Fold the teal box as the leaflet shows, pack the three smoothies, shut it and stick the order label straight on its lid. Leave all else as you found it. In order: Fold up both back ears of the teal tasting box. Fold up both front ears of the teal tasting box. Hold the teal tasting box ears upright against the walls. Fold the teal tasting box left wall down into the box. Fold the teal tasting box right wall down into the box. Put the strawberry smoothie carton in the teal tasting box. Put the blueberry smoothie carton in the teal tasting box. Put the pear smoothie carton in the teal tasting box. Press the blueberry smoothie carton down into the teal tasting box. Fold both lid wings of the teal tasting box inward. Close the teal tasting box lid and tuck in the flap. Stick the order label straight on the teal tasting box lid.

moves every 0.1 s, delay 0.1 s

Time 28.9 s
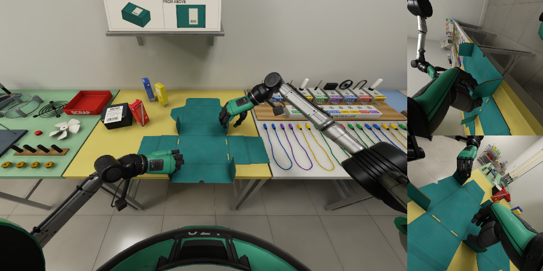C550 R527607356491599506401492486029t515525624i521568626m504569625r488568622l472570609e592568283 L467620316503577564400499505023t515473624i521434626m504434626r488434622l473432609e397588220 E500548

R500505520497501495500
R500503509
L500500499
hold
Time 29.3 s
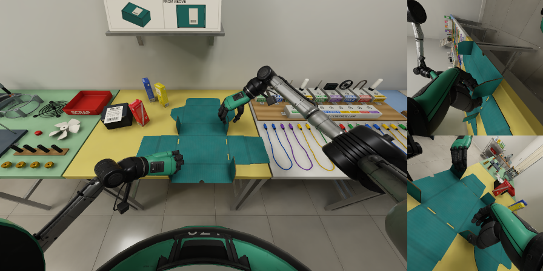C550 R527609363497600502401497487029t515525624i521568626m504569625r488568622l472570609e583564291 L467620316500575567400498503022t515472625i521434626m504434626r488434622l473432609e398588217 E500548

L500500499501500500500
R500500500
hold
hold
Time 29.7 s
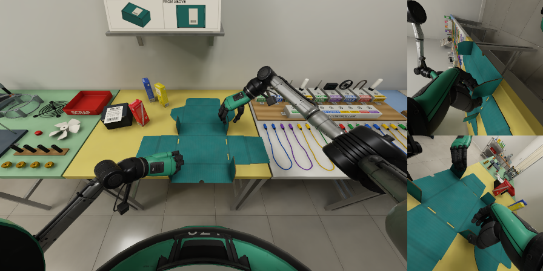C550 R527609363497600503401497487029t515525624i521568626m504569625r488568622l472570609e583565291 L467620316500574567400498503022t515472625i521434626m504434626r488434622l473432609e397588217 E500548

R499504501t500501500i500499500m500499500 L500499500m500501500
R499509502499500499500t500503500i500497500m500497500r500497500l500497500 L499499500t500498500i500502500r500501500l500501500
R499516504498500498500t500504499i500497499m500499499 L498499500t500499500i500501500
R498520506498500497500t501509498i500494498m500497499r500497500 L497499500i500501500m500501500
R498519506t500501500i500499500m500499500 L497499499
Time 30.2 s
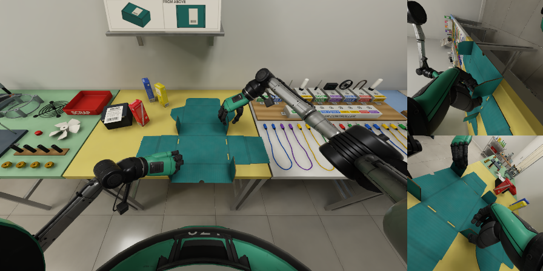C550 R527611364497600502401498488025t515527624i521567626m504567625r488567622l472569609e580565292 L466620316500574567400498503021t515471624i521435626m504435626r488434622l472432610e397588217 E500548

R498513504499500499500t500505499i500497500m500498500
R500506502t501510497i500494499m500497499 L499500499
R500502500500500499500t500499500i501500500m500500501
Rt500502500i500499500m500499500
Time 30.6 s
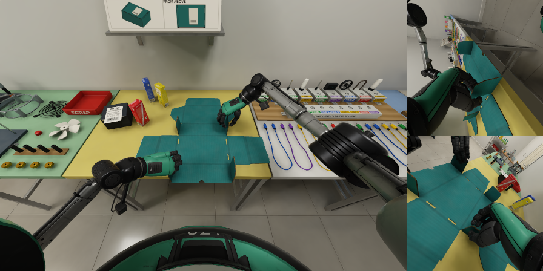C550 R526618365500600500401500488013t516535622i521561625m504564625r488565622l472567609e576565294 L465620315500574567400498503020t515471624i521436626m504436626r488435622l472433610e397587216 E500548

Rt499494503i500501501m500499501r500497500l500496500 Lt500497500i500504500m500503500r500503500l500504500
Rt499499502i500497501m500495500r500495500l500494500 Lt500495500i500506500m500506500r500505500l500506500
Rt500501501r500495500l501494500 Lt500495500i500506500r500505500l500506500
Rt500505500i500495500m500495500r500495500l501494500 Lt500495500i500506500m500506500r500505500l500506500
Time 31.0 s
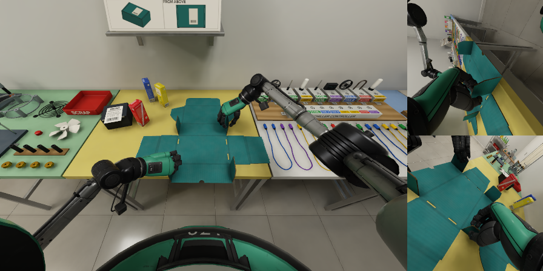C550 R526618365501600500401501488014t515533624i521561625m504563625r488563622l472565609e576565294 L465620315500574567400498503017t515469625i521438626m504437626r488436622l472435610e396587216 E500548

Rt500505500i500494500m500495500r500495500l500494500 Lt500495500i500506500m500506500r500505500l500506500
Rt500504500i500494500m500495500r500494500l500494500 Lt500495500i500507500m500506500r500505500l500506500
Rt500504500i500494500m500495500r500494500l500495500 Lt500495500m500505500r500505500l500505500
Rt499500500i500498500m500495500r500495500 Lt500499499i500503499m500501499r500506500l500504500
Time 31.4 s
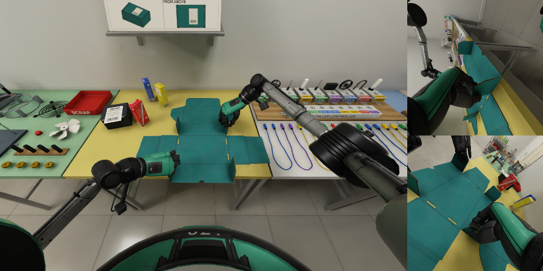C550 R526618365500600500401500488003t515537625i521555626m504556625r488556622l472556610e576565294 L465620315500574567400498503001t515463625i521446626m504446626r488444622l472444610e396587216 E500548

Rt500507498i499495498m500499499r500495500l500496500 Lt501487495i500508497m500503498r500508500l500506500
Rt502519493i499489495m500497498 Lt502476489i499513494m500506496
Rt504531485i499486493m500495496 Lt504467484i499515492m500507496
Rt504532484i499486493 Lt503469485r501505498
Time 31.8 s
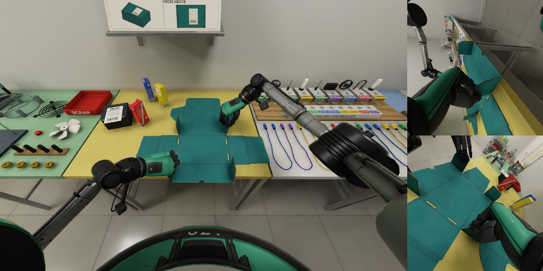C550 R526618365500600500401500488000t515537625i521551626m504552625r488550622l472552610e576565294 L465620315500574567400498503000t515463625i521449626m504449625r488451622l472449610e396587216 E500548

Rt504533484i497483492m501494498r500498500l500498500 Lt504469485i500517492m501506497r501506497
R500501500t502531485i496481491r501495497 L500501500m501507497
R499503500m501493497r501494497 L500502500r501504498
R499507500r501494497 L500505500
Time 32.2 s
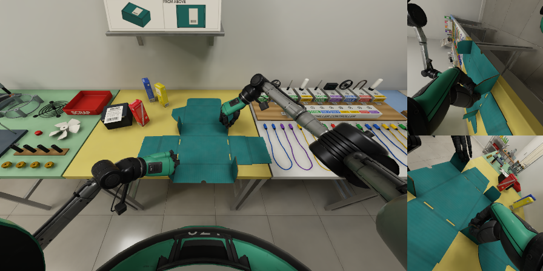C550 R526618365500600500401500488000t517540624i524553626m505551624r487549623l472550610e576565294 L465620315500574567400498503000t516460624i519448626m505449624r487453622l472451610e396587216 E500548

R498510500501500500500 L500508501
R499511497506500500500e513507491 L500509502497500500500
R501510493511500500500l501498499 L500508504495500501500
R503510490515501500500 L500507506492500501500
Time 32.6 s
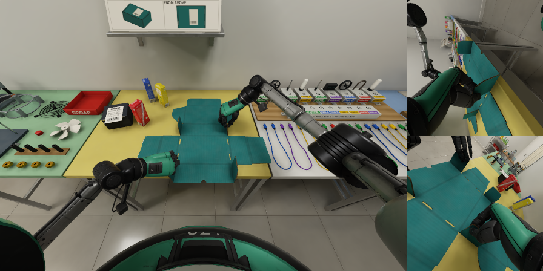C550 R525619366500600502401500487000t516540624i520553626m505551624r487549622l472550610e577566294 L465621316501573568400498503000t516461624i520448626m504450624r488453622l472451610e397587217 E500548

R503510488517501500500 L501506508490499501500e505509517
R503511487518500500500 L501505511486499501500e507510525
R502512487518500500500 L501505514484499501500e508510532
R502512488518500500500 L501505516482500501500e507508537
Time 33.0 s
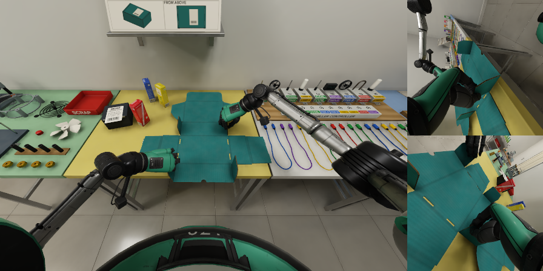C550 R526618363500596527401503488000t515540624i520552626m505552624r487550623l471549610e590570285 L466620318500581559400498503000t516461624i520449626m504451624r488454621l472451610e398589224 E500548

R502513489518500500500 L501506516481500500500
R503513490516500500500 L501507517479500500500
R502512492513500500500 L502508517479499501500
R502512493512500499500 L503509519481499501500
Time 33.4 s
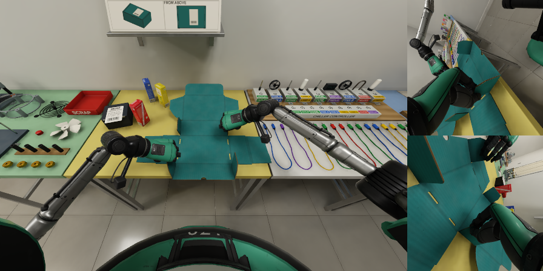C550 R526619359500586551401506489000t514540624i520553626m505552625r487550623l471549609e599573274 L466619321501592539400499504000t516461624i520449626m504451624r488454621l472451610e400591239 E500548

R502512492510500499500 L503510520484500501500
R502512490507500500500 L504511522489500500500
R502513489504500500500 L504514522
R501514488 L504517522
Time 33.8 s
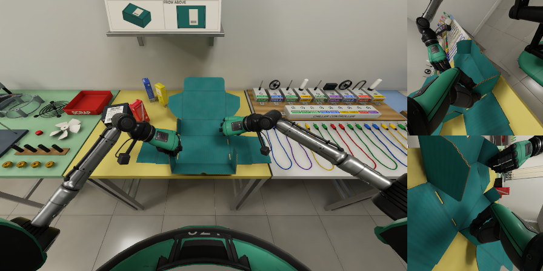C550 R526619357500578562401508490000t514540624i520553626m505552625r487550623l472548609e604574268 L467619326500598520400499504000t516461624i520449626m504450624r488453622l472451610e405591252 E500548

R501515486 L502519520
R501516487t505530485r501496498l499500500 L501520518m500509495
R501517488 L500521516
R500519488 L500518512
